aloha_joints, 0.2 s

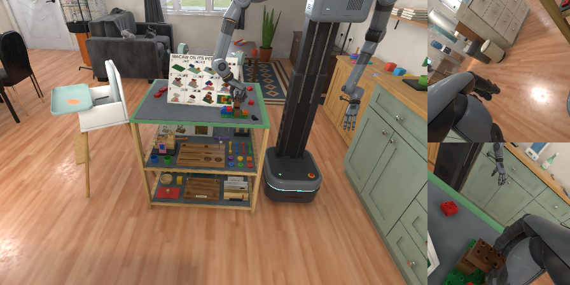R joints 5 81 -76 66 -18 54 23, 239 -497 904, 0 0 -100, 4 100 0, 25, tips 17 24 124, 25 66 124, 6 66 124, -13 42 57. L joints -28 23 -46 55 42 30 -40, 112 261 686, 20 14 -97, -85 52 -9, 96, tips 17 13 122, 29 -106 123, 6 -107 125, -18 -107 121. Torso joints 921. Base. Camera 1517 -606 1520, -81 -1 -59, -3 100 2
[-0.489, 0.409, -0.797, 0.963, 0.736, 0.517, -0.704, 1.00, 0.017, 0.013, 0.122, 0.029, -0.106, 0.123, 0.006, -0.107, 0.125, -0.018, -0.107, 0.121, 0.085, 1.405, -1.319, 1.146, -0.307, 0.945, 0.399, 0.26, 0.017, 0.024, 0.124, 0.025, 0.066, 0.124, 0.006, 0.066, 0.124, -0.013, 0.042, 0.057, 0.921, 0.000, 0.000, 0.000]

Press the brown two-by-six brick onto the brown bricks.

[-0.490, 0.409, -0.796, 0.964, 0.736, 0.517, -0.704, 1.00, 0.017, 0.013, 0.122, 0.029, -0.106, 0.123, 0.006, -0.107, 0.125, -0.018, -0.107, 0.121, 0.085, 1.401, -1.320, 1.146, -0.311, 0.937, 0.395, 0.11, 0.021, 0.056, 0.113, 0.024, 0.051, 0.120, 0.006, 0.050, 0.118, -0.013, 0.041, 0.057, 0.921, 0.000, 0.000, 0.000]
